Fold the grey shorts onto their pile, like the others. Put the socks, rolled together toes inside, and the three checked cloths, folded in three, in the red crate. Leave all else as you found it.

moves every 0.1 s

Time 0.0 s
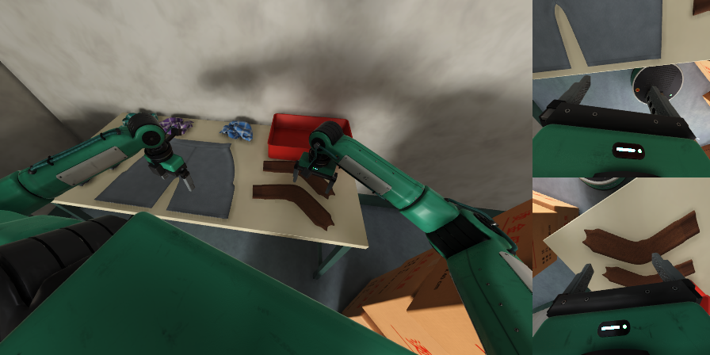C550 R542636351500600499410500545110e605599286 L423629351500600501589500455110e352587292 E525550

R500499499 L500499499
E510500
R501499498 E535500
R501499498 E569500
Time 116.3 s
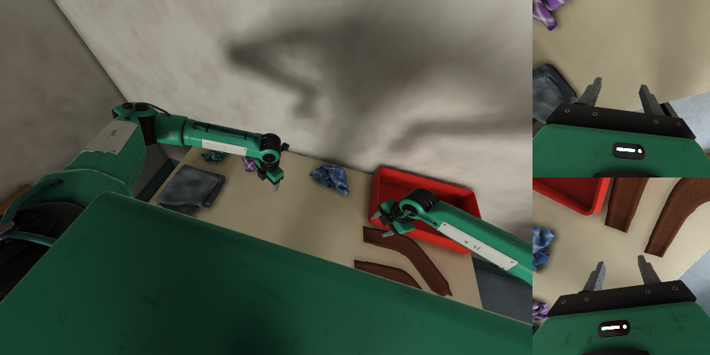C558 R611681304500600500525500403060e651593227 L502666346500600500561500421071e411589347 E517557

B482439437
B484443441
B485449446
B487455453
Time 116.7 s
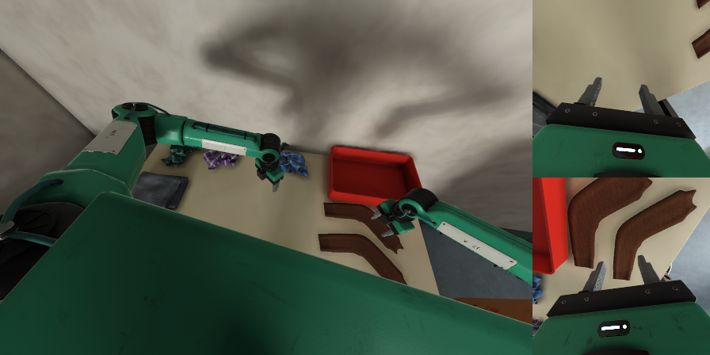C557 R610681304500600500525500403060e648593232 L502666347500600500561500421071e406589348 E517557

B489461460
B491468467
B493476475
B496484484
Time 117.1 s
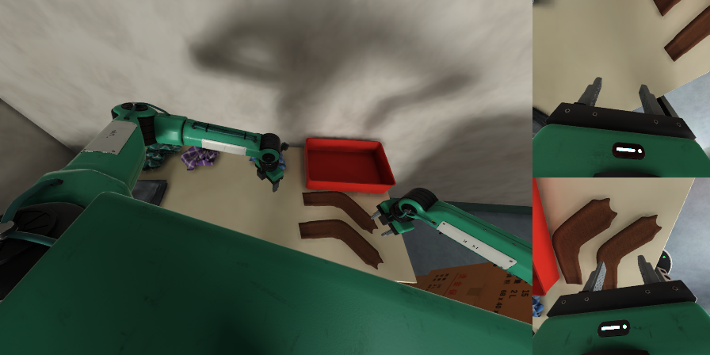C557 R610681305500600500525500403060e649593230 L502666347500600500561500421071e409589349 E517557

B499493493
hold
hold
hold
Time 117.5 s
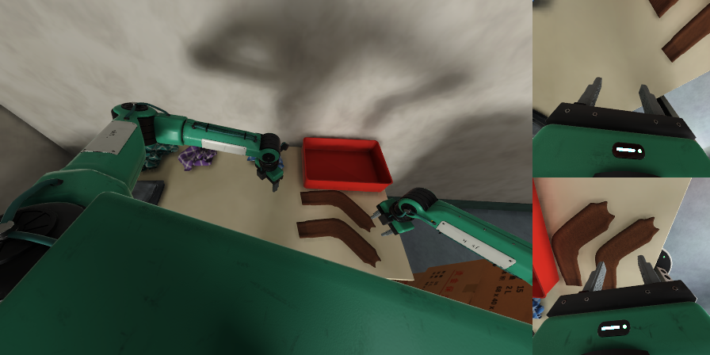C558 R611681305500600499525499403060e652593228 L502666347500600500561500421071e412589347 E517557

hold
hold
hold
hold
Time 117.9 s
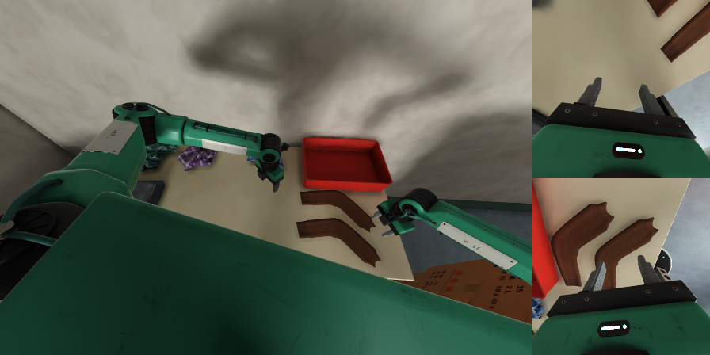C557 R611681304500600500525500403060e651593228 L502666347500600500561500421071e412589348 E517557

hold
hold
hold
hold
hold
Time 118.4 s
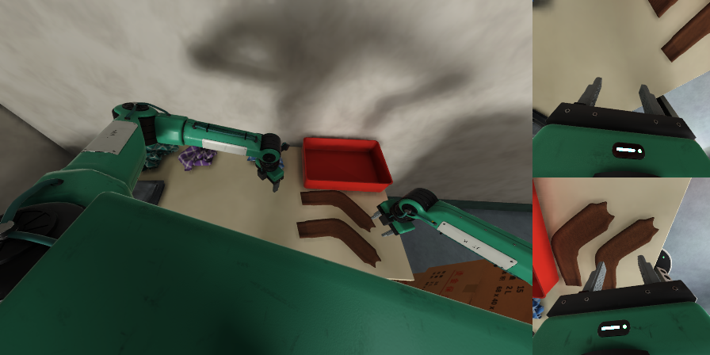C557 R611681304500600500525500403060e652593227 L503666347500600500561500421071e412589348 E517557

Re500504501 L499499499e500503501
R499498499e501506500 Le500505501
Re501507500 L499498499e500505502
Re502506501 Le500505502
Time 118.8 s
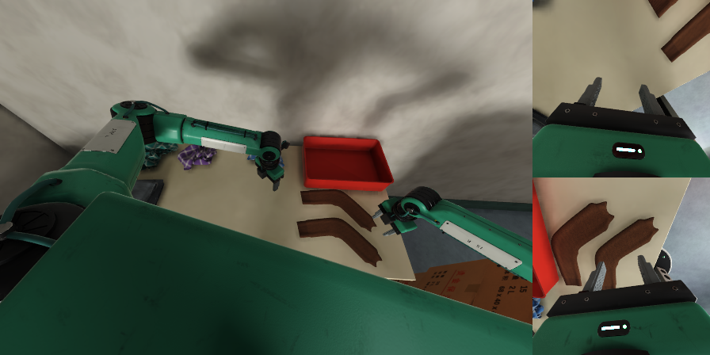C557 R611678304500600500525500403060e652592227 L502663347500600500561500421071e412587348 E517557

Re502508501 Le500507502
Re501510500 Le500508502
Re501511500 Le499508502
Re502511500 Le499509502
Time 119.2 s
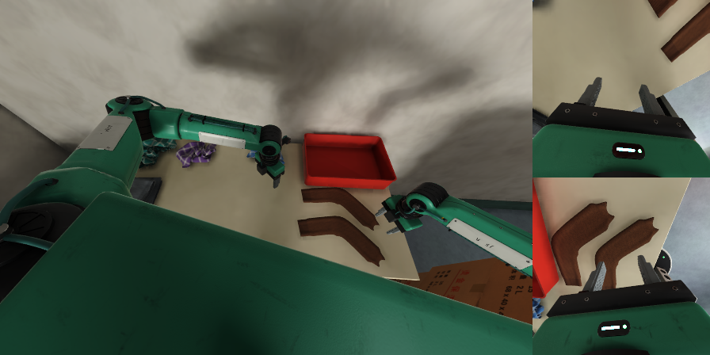C557 R611672304500600500525500403060e653589226 L502657347500600500561500421071e411584349 E517557

Re502512500 L499499500e499511502
R500498500e502513500 Le499511502
Re502514500 Le500510502
Re502514500 Le500511502
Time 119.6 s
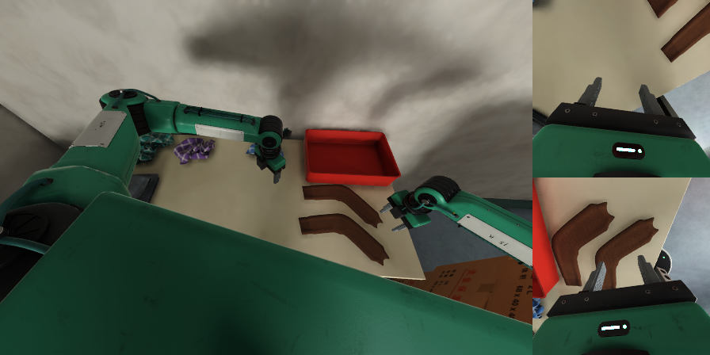C557 R611663304500600500525500403060e654586225 L503648347500600500561500421071e410580350 E517557

Re502514500 Le500511502
R499499499e502515500 Le500511502
Re502515500 Le500512502
Re501516501 Le500512502
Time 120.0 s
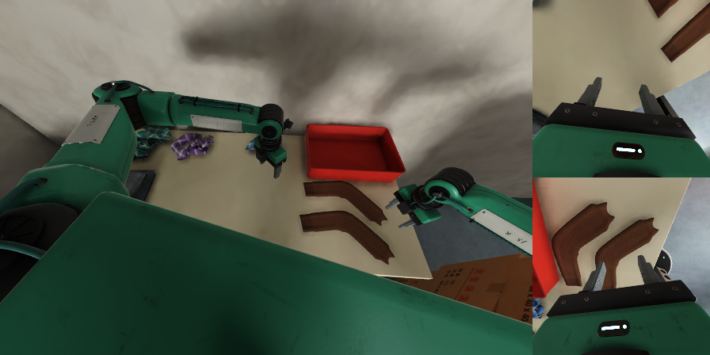C557 R611655304500600500525500403060e655584224 L502640347500600500561500421071e410577351 E517557

Re501515501 Le500511502
Re501515501 Le501511502
Re501515501 Le501511502
Re501515502 Le501511502
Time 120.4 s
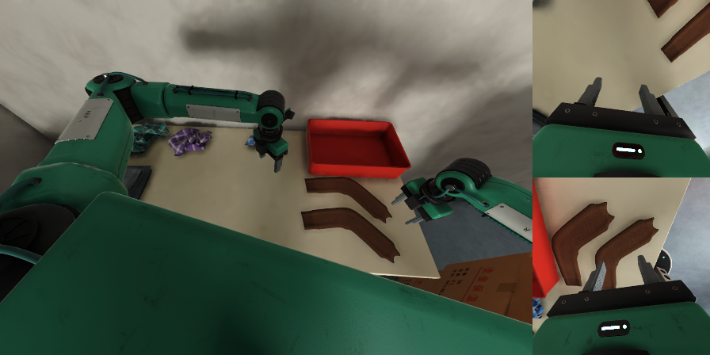C557 R611646304500600500525500403060e656581224 L503631347500600500561500421071e410573351 E517557

Re501516502 Le501512502
R499500500e501517502 Le501513501
Re501516502 L499499500e501511501
Re500513502 Le501509501
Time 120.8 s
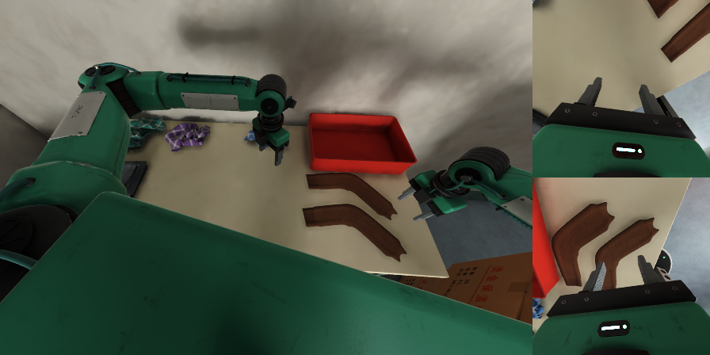C557 R611636304500600500525500403060e657577224 L502621347500600500561500421071e410567352 E517557

Re500511502 Le501508501
Re500509503 Le501506501
Re500509503 Le501506501
R500500499e500507502 Le501505501
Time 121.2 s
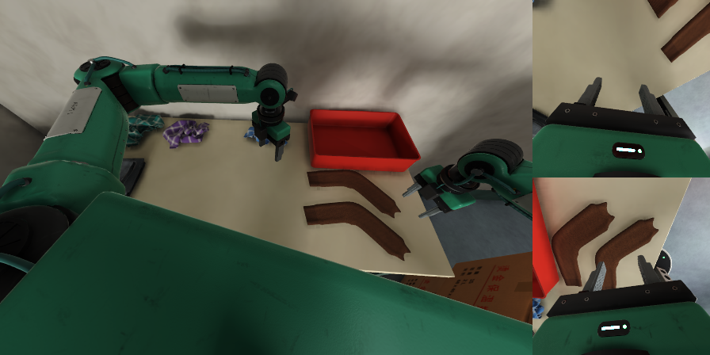C557 R611630304500600500525500403060e657576224 L502615347500600500561500421071e410564352 E517557

Re500506502
L499500499
hold
hold
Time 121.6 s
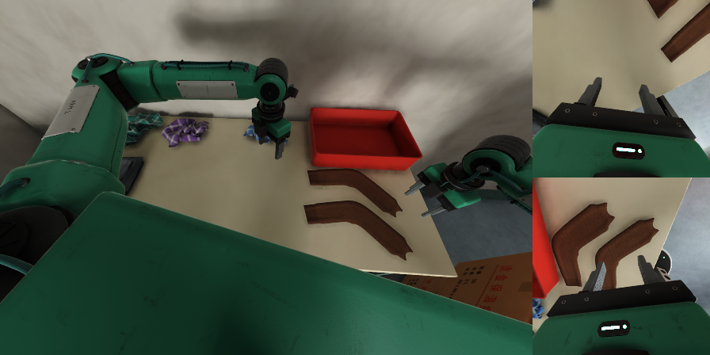C557 R611629304500600500525500403060e657575224 L503613347500600500561500421071e410563352 E517557

hold
hold
E495500
E474502
E443505
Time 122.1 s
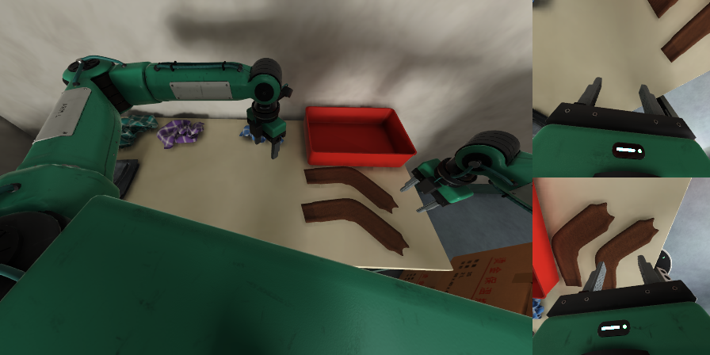C558 R607629311500600500531500405060e657575232 L496614347500600500566500424071e403563347 E514558

E413508
E398510
R499499499 E404509
E431506
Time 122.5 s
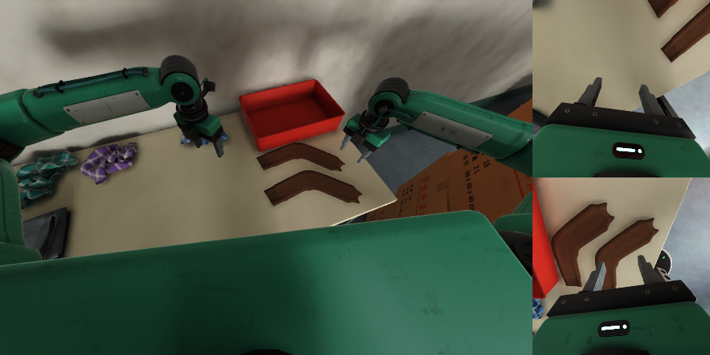C560 R568628348500600499566500425060e645574296 L452613338500600500590500456071e366563301 E491560

hold
hold
hold
hold
hold
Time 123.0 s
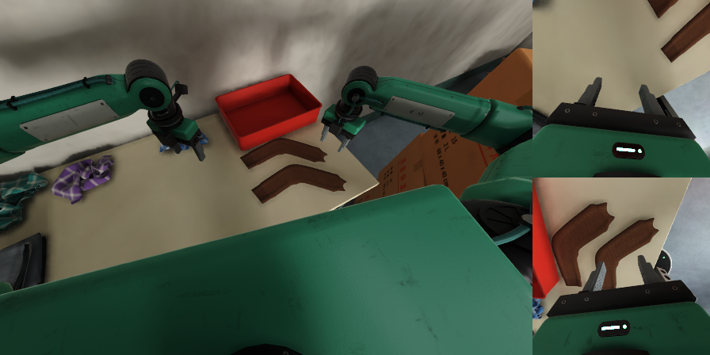C560 R558628354500600499572500431060e639574308 L443613333500600500593500464071e361563289 E486560

hold
L500500499
R499500501 L503500501500498500500
R498500503500499500500 L507500503501496500497
R496502507500497500500 L514501507502493500500
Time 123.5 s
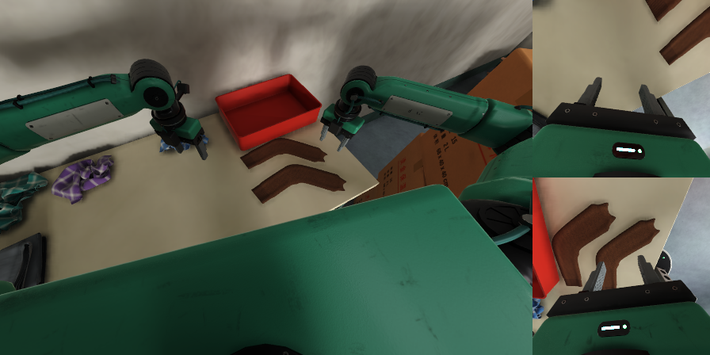C560 R558628355500600499572500431060e638574309 L444613334500600500594500467071e362563291 E486560

R495503511500495500500 L520502511503489500500
R494505514500494500500 L526504514503486501500
R494507516501493500497 L528507515503484501500
R494508515501493500500 L528510515504483500497
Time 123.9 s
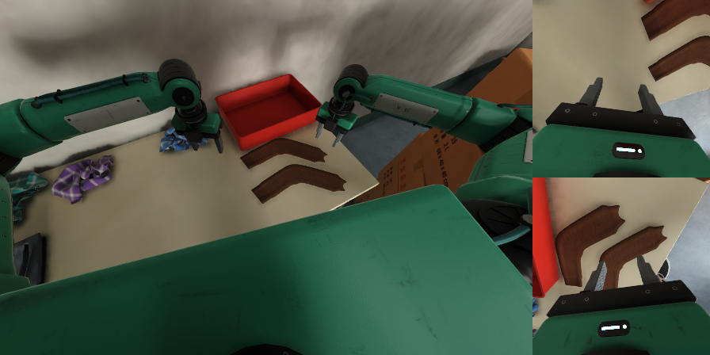C560 R555631362500600500579500439057e635577313 L456616341498600505599502490065e371564299 E486560

R494509514500493500500 L527512515504483500494
R493510514500493500500 L527514515504483500500e526507519
R494512514501493500500 L526515515504483500500e527507518
R495513512501493500500 L525516514504483501500e526510516
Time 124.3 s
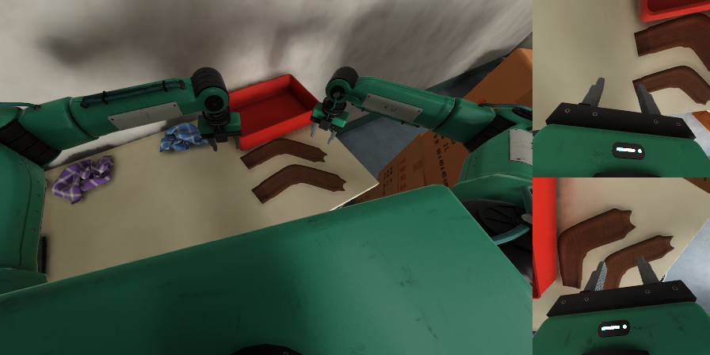C560 R553637368500600500585500447057e631579316 L468622348496599510599502516062e383568307 E486560

R495513511501494499500 L524518513504484501497e527511515
R495513511500494500500 L523519514505484500500
R495514510500493500497 L522520514505483500500
R496515510501493500500 L521521513504483500500
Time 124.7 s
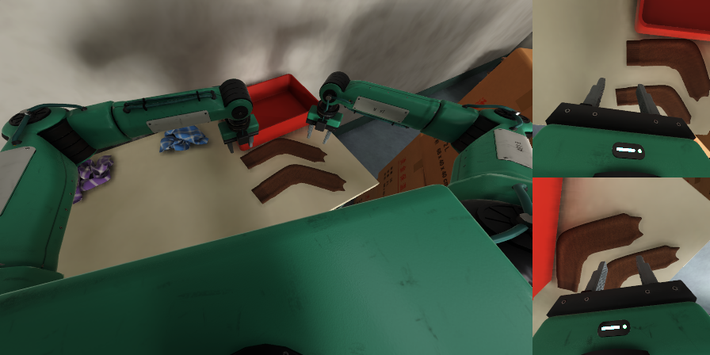C560 R551643373500600500590500456054e627582319 L479631354492599514592501540059e394573313 E486560

R496515509501493500500 L521521513504484501497
R497516508500495500500 L520522514503487501500
R497517507500496500500 L519524514502491500500
R497519507 L516528516
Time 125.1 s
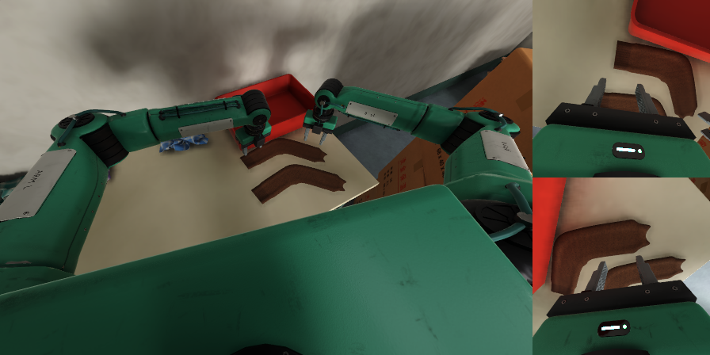C560 R550651377500600500593500463054e624585321 L487642361489598516583501556056e406579316 E486560

R497521506 L513531519501499500500e524514504
R497523505 L511535522e525514503
R498524505 L510537524e526517501
R499523504 L507536523e526518500
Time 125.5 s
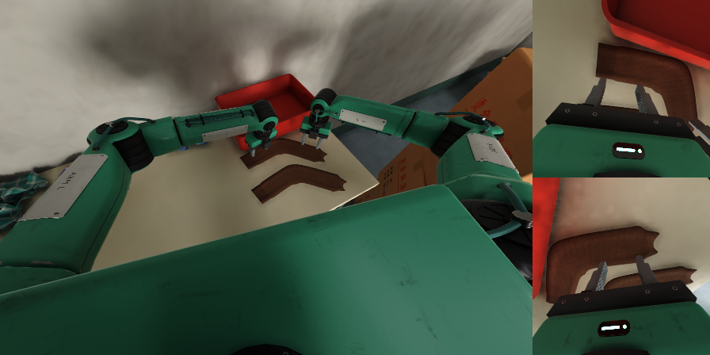C560 R549661380500600500593500463054e621589322 L492657371488598516583501556056e417586317 E486560

R498520503 L505532520e523516499
R498514501 L503522514501500499500e517512499
R499508500 L501513507
R499503500 L500505503
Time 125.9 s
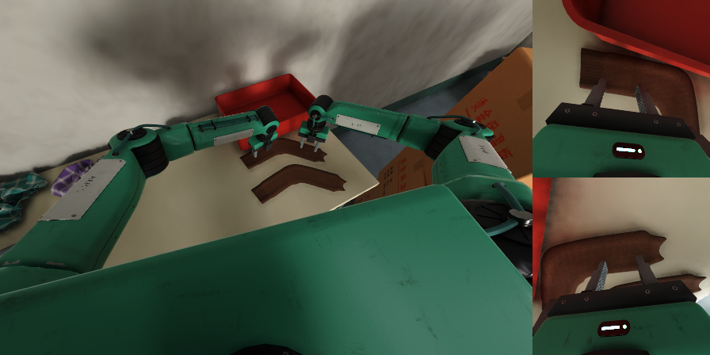C560 R549667381500600500593500463054e619592323 L494666377489598516583500556056e424591317 E486560

R499500499 L500501500
hold
hold
hold
hold
R500498499
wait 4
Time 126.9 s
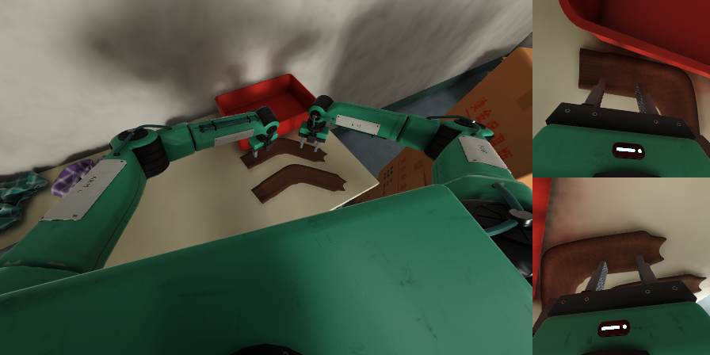C560 R549667381500600500593500463054e619592323 L494666377489598516583500556056e425591317 E486560

Re497513496
Re495524491
Re494527489
Re493526490 L500499499
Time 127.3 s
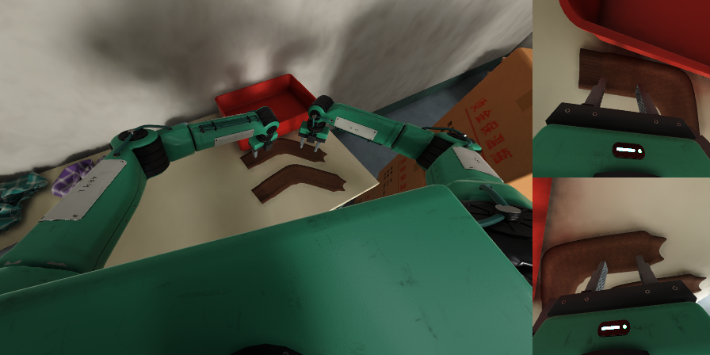C560 R549667381500600500593500463054e618600319 L494667377489598516583500556056e425591317 E486560

Re491526490
Re490527489
Re488526490
R500499499e491519493
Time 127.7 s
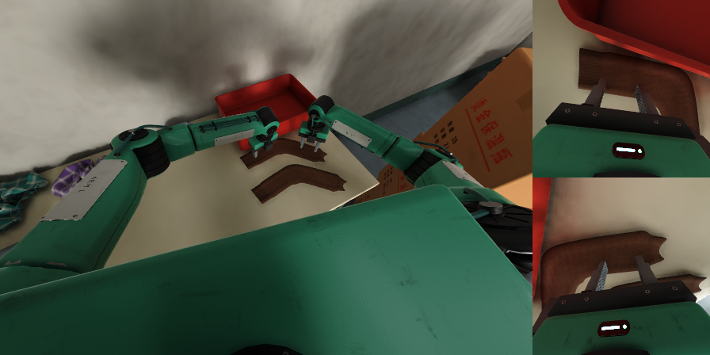C560 R549667381500600500593500463054e614611314 L494666377489598516583500556056e425591317 E486560

Re495508497
hold
hold
hold
R502500498 L497500496
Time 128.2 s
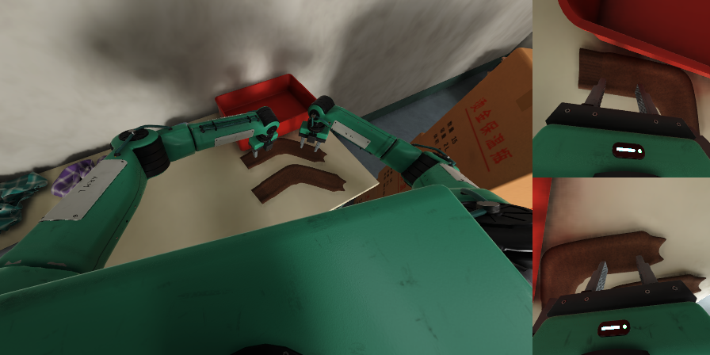C560 R549667381500600500593500463054e613613313 L494667377489598516583500556056e425591317 E486560

R506502496 L493502494
R509505495 L490505493
R510508495 L489508492
R507510496 L492511494
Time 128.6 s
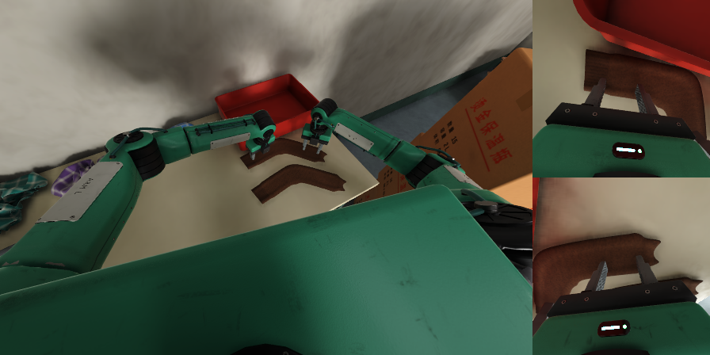C560 R553670380500600500593500463054e616613311 L491669375489598516583500556056e421592316 E486560

R503512497 L497512497
R501511498 L499510499
R500507499 L499507499
R499503499 L499503499
